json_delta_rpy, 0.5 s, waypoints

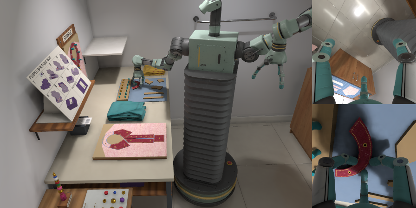R -232 -652 19, 0 0 -100, -20 98 0, 30, tips 0 -25 132, 19 12 132, -19 12 132. L 307 330 481, 0 0 -100, 0 -100 0, 142, tips 0 82 147, 71 -41 147, -71 -41 147. Base. Camera 1513 193 1073, -78 -31 -55, -34 94 -5

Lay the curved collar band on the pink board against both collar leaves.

{"right": {"position": {"x": 20.4, "y": 1.9, "z": 40.6}, "rotation": {"roll": 0.3, "pitch": 0.1, "yaw": -5.5}, "grip": 0.11, "thumb": {"thumb_x": 0.0, "thumb_y": 2.6, "thumb_z": -1.3}, "index": {"index_x": -2.2, "index_y": -2.2, "index_z": -1.6}, "middle": {"middle_x": 2.2, "middle_y": -2.4, "middle_z": -1.6}}, "left": {"position": {"x": -0.1, "y": 0.1, "z": 0.0}, "rotation": {"roll": -0.1, "pitch": 0.0, "yaw": 0.0}}, "base": {"forward": -0.2, "left": 0.0, "turn_left": 0.0}}
